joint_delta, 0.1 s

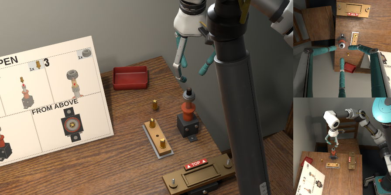R joints 160 30 -109 60 -58 115 156, 641 -175 248, 0 0 -100, 58 82 0, 45, tips 0 -28 199, 26 15 198, -26 15 198. Torso joints 91. Base. Camera -86 353 1134, 59 -32 -74, -51 -86 -4

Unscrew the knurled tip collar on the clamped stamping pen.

R500500501502501500502503t500498501i502500501m498500501 B500500500
